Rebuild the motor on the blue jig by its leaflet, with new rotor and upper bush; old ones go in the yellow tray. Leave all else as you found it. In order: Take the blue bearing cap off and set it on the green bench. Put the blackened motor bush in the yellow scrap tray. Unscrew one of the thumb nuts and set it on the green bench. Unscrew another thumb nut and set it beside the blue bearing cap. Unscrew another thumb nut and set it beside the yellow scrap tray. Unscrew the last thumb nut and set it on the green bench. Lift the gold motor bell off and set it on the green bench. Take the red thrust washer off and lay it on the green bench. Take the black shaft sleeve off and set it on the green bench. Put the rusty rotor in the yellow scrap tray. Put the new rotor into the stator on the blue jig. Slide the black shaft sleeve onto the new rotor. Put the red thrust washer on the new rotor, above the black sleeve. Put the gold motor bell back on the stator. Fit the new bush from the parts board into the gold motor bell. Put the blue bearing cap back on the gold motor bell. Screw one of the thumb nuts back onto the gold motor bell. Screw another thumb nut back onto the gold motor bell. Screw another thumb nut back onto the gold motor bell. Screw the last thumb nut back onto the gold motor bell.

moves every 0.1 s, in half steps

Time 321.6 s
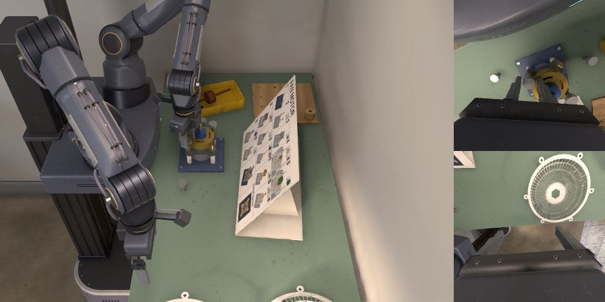C547 R456710371500600500500500400110e415614426 L468745492500600500533500594033e480641554

L498498502498382500500
L500498502498382500500
L500498502500378500500
L498498500500378500500
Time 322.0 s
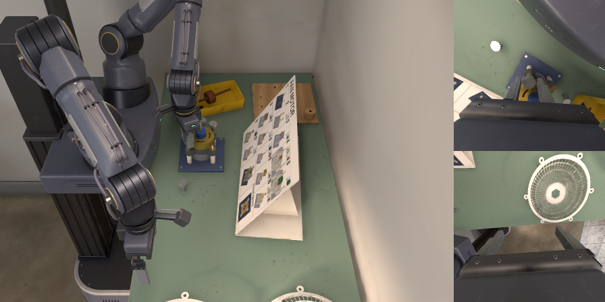C547 R456710371500600500500500400110e415614426 L468745492500600500446500584033e473634550

L498500502500378500500e474478478
L497498504500382500500
L499498504500380500500
L498498502500380500500
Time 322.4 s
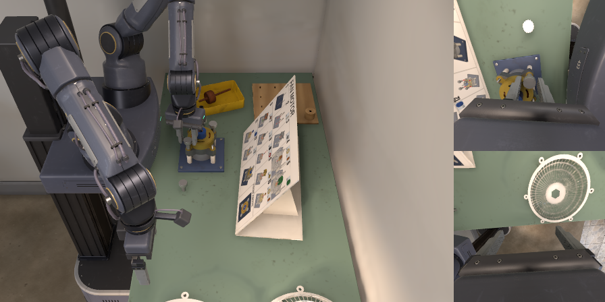C547 R456710371500600500500500400110e415614426 L468745492500600500401500511033e467629545

L498500502500380500500
L498500502500382500500
L500498502500378500500
L500498502498382500500
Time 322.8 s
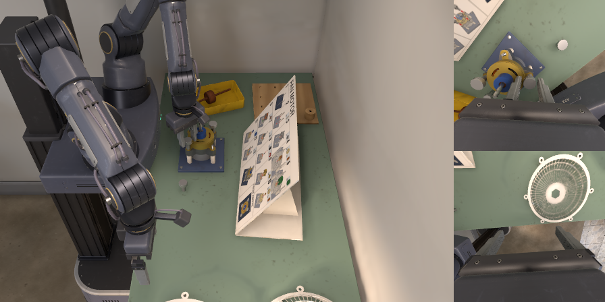C547 R456710371500600500500500400110e415614426 L468745492500600500429500429033e459624538

L498498502498382500500
L498498502500380500500
L498498502500380500500
L498500502500380500500
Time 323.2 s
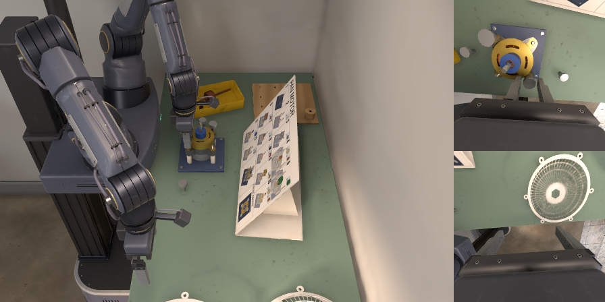C547 R456710371500600500500500400110e415614426 L468745492500600500511500401033e450621532

L498500502500382500500
L498500502500382500500
L497500504500380500500
L497498504500380500500
